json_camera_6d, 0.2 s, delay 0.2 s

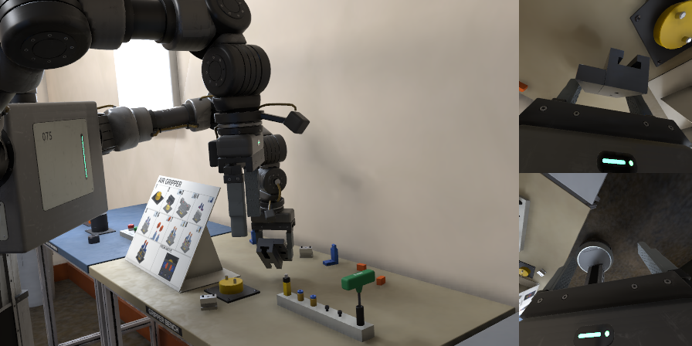R -18 64 775, 7 99 14, -15 15 -98, 110. L 45 217 1471, 9 97 22, -95 2 31, 71. Base. Camera 500, -7 -99 -14
{"right": {"position": [-0.018, 0.064, 0.775], "rotation": [0.986, -0.047, -0.157, -0.149, 0.146, -0.978], "gripper": 0.110}, "left": {"position": [0.045, 0.217, 1.471], "rotation": [-0.298, 0.239, -0.924, -0.950, 0.016, 0.311], "gripper": 0.071}, "base": [0.000, 0.000, 0.000]}

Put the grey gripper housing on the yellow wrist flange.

{"right": {"position": [-0.019, 0.064, 0.773], "rotation": [0.986, -0.048, -0.157, -0.149, 0.147, -0.978], "gripper": 0.110}, "left": {"position": [0.046, 0.218, 1.464], "rotation": [-0.373, -0.293, -0.880, -0.922, 0.015, 0.386], "gripper": 0.061}, "base": [0.000, 0.000, 0.000]}
